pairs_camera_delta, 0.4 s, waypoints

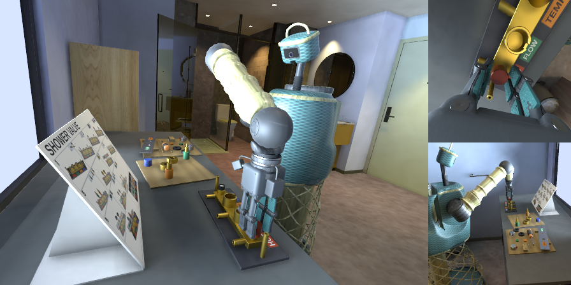R 98 191 502, -9 96 25, 88 -4 48, 35. Base. Camera 364, 9 -96 -25

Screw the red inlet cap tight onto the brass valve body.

position x=+1 y=-1 z=+0 rotation rx=+2.0 ry=-23.0 rz=-6.2 grip=-13 | base forward=+0 left=+0 turn_left=+0.0
